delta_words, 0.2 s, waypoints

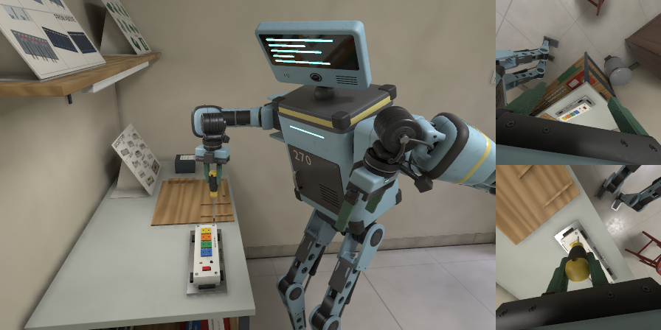R -117 474 1103, 0 100 0, 97 0 -25, 31. L 241 352 639, -17 97 19, -74 0 -67, 110. Base. Camera 715, 1 35 94, 100 -2 0

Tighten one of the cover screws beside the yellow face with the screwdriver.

R left 2 down 18 away 8 cw 2 close 9 L right 0 ccw 1 B500500500
